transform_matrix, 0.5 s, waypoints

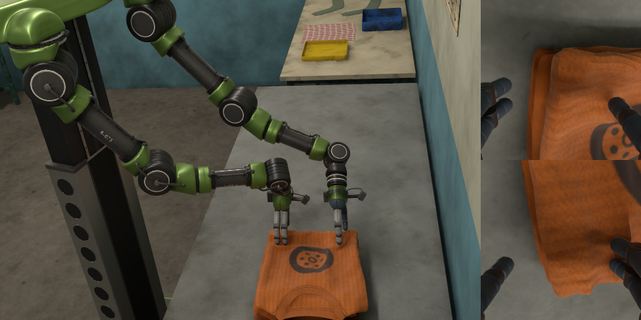R 508 113 86, 5 -18 -98, 25 -95 18, 100, tips 0 -59 146, 12 59 147, -12 58 147. L 677 157 86, 15 -29 -94, 24 -92 32, 100, tips 0 59 145, 12 -58 147, -12 -58 147. Base. Camera 1107 -1127 1202, -43 74 -52, 89 44 -12
right matrix: 0.968 0.249 0.045 0.508 0.253 -0.951 -0.179 0.113 -0.001 0.184 -0.983 0.086; gripper: 0.100; thumb: 0.000 -0.059 0.146; index: 0.012 0.059 0.147; middle: -0.012 0.058 0.147
left matrix: 0.961 0.236 0.146 0.677 0.270 -0.917 -0.293 0.157 0.065 0.321 -0.945 0.086; gripper: 0.100; thumb: 0.000 0.059 0.145; index: 0.012 -0.058 0.147; middle: -0.012 -0.058 0.147
base: 0.000 0.000 0.000

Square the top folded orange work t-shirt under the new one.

right matrix: 0.967 0.249 0.046 0.503 0.253 -0.954 -0.162 0.129 0.003 0.169 -0.986 0.097; index: 0.012 0.058 0.147
left matrix: 0.959 0.242 0.146 0.672 0.276 -0.913 -0.301 0.173 0.061 0.329 -0.942 0.098; gripper: 0.099
base: 0.000 0.000 0.001
